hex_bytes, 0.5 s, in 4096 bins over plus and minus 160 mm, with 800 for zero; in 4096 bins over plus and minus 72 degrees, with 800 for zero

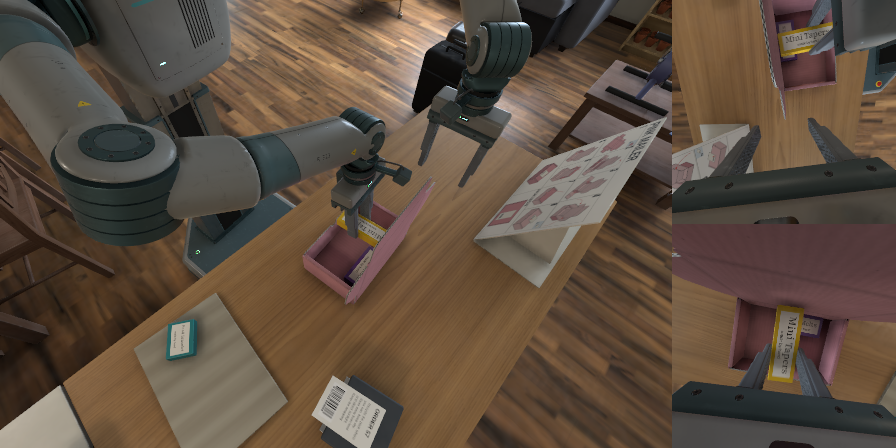R 67 616 385, 8 99 -6, -58 0 -82, 43. L 244 509 461, 0 100 0, -79 0 61, 87. Base. Camera 740, 2 85 53, 100 -2 0

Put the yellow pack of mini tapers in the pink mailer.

7FF6558287FA7F4824BD67FA801800800800800514800800800
